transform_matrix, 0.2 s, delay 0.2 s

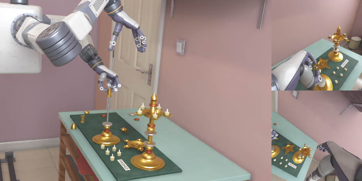R 392 -343 1294, 0 0 -100, 100 0 0, 96, tips 15 -12 123, 21 106 124, 4 106 125, -13 107 122, -28 104 102. L 439 -78 1049, -12 -44 -89, -94 34 -4, 5, tips 18 -32 106, 19 -60 108, 7 -45 63, -10 -43 56, -22 -42 51. Base. Camera -83 -1474 1440, 41 88 -24, 91 -40 8
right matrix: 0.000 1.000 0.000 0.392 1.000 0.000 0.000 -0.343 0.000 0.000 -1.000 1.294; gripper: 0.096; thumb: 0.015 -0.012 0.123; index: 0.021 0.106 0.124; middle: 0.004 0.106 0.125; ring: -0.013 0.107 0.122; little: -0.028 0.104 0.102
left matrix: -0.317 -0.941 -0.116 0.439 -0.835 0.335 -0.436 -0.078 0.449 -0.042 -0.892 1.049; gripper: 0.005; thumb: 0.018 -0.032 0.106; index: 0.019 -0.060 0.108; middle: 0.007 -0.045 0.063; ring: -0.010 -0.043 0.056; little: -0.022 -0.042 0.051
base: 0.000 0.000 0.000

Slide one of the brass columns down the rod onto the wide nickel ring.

right matrix: 0.000 1.000 0.000 0.392 1.000 0.000 0.001 -0.343 0.001 0.000 -1.000 1.294
left matrix: -0.316 -0.941 -0.116 0.438 -0.835 0.335 -0.437 -0.078 0.450 -0.041 -0.892 0.962; gripper: 0.000; thumb: 0.019 -0.036 0.104; index: 0.019 -0.053 0.104; little: -0.021 -0.042 0.051
